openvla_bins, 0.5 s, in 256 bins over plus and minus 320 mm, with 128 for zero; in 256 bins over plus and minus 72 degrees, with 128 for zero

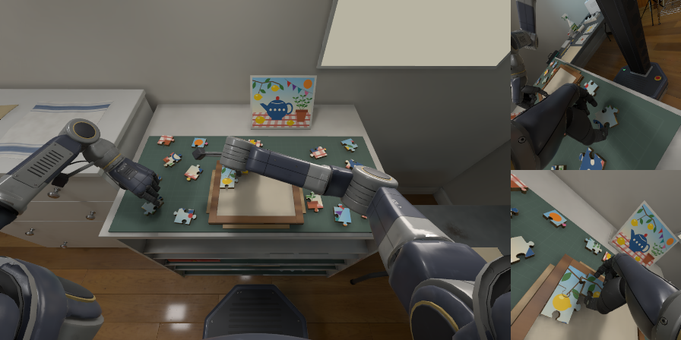R -52 -13 697, 0 57 82, 4 -82 57, 27, tips 16 18 124, 15 75 125, 6 44 69, -10 41 61, -22 40 55. L -326 89 622, 3 59 80, -90 -34 28, 32, tips 15 -15 124, 15 -79 125, 6 -44 74, -10 -40 66, -21 -39 60. Base. Head 0 54. Camera 606, 0 -59 -81

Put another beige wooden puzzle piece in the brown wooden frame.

129 128 128 128 128 128 32 128 128 128 128 128 128 128 128 128 128 128 128 128 128 128 129 128 128 128 128 128 85 128 128 128 128 128 128 128 128 128 128 128 128 128 128 128 128 128 128 128 128
